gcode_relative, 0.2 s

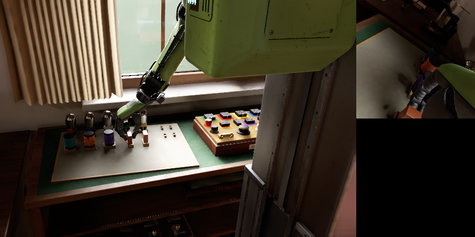R 130 -583 49, -1 0 -100, 100 -9 -1, 12, tips 15 33 124, 24 60 125, 7 60 125, -10 41 63. Base. Camera 282 370 569, -30 -85 -43, -95 32 3

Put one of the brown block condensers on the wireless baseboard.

G91 G1 X0.0 Y0.0 Z0.0 A0.0 B0.0 C0.0 S0.0
M100 (ring) 0.0 0.0 -1.3
